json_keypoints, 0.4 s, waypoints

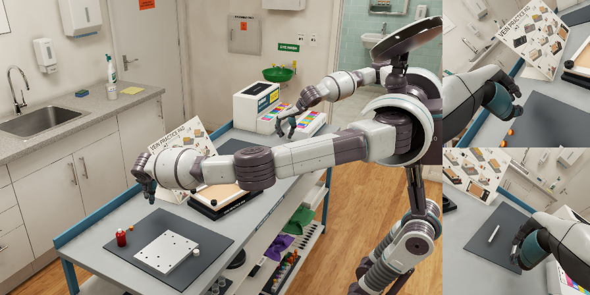R 599 -280 164, 0 1 -100, 100 -5 0, 24, tips 21 35 153, 30 80 155, 6 80 154. L 867 491 132, 5 -5 -100, -79 61 -7, 20, tips 22 -37 154, 33 -78 155, 9 -78 155. Base. Camera -115 1495 1023, 48 -76 -44, -85 -52 -3
{"right": {"points": [598.8, -281.2, 284.1, 576.4, -279.2, 164.1, 620.7, -281.4, 164.1], "thumb": [21.3, 35.4, 152.8], "index": [30.0, 80.2, 154.7], "middle": [5.9, 80.2, 154.3]}, "left": {"points": [860.6, 496.5, 252.0, 851.0, 503.4, 130.9, 882.8, 478.7, 133.7], "thumb": [21.6, -37.4, 153.7], "index": [33.4, -78.0, 154.8], "middle": [9.0, -78.4, 154.5]}, "base": [0.0, 0.0, 0.000]}

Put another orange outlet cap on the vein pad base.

{"right": {"points": [598.8, -281.1, 284.1, 576.1, -279.1, 164.2, 620.9, -281.2, 164.1], "thumb": [21.4, 34.7, 152.9], "index": [30.0, 80.3, 154.7], "middle": [6.0, 79.6, 154.3]}, "left": {"points": [898.0, 580.7, 190.1, 887.2, 586.5, 69.0, 923.6, 569.1, 71.7], "thumb": [21.8, -37.4, 153.7], "middle": [9.0, -78.5, 154.5]}, "base": [-0.1, 0.1, 0.000]}
